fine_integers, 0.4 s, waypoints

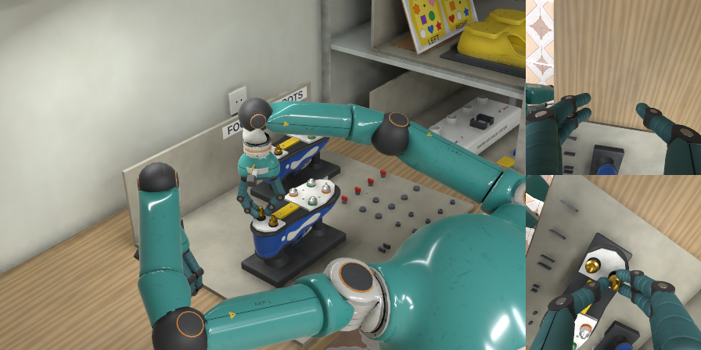R 483 180 177, 0 0 -100, 63 77 0, 9, tips 0 -14 145, 12 12 146, -12 13 146. L 349 458 177, 0 -1 -100, 91 41 0, 62, tips 0 40 145, 12 -39 146, -12 -39 147. Base. Camera -741 850 1076, 76 -42 -50, -51 -86 -5
48330,18022,17653,-10566,-29576,42,886,0,-1359,14490,1152,1173,14591,-1152,1299,14597,34927,45755,17694,17073,26264,-108,6230,0,4039,14510,1152,-3908,14636,-1151,-3894,14660,0,0,0

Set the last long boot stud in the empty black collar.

48269,18086,17164,-10661,-29523,81,0,0,-545,14161,1151,567,14370,-1151,506,14305,34924,45756,17695,17075,26264,-107,6283,0,4065,14511,1151,-3944,14639,-1152,-3930,14663,22,-18,-1
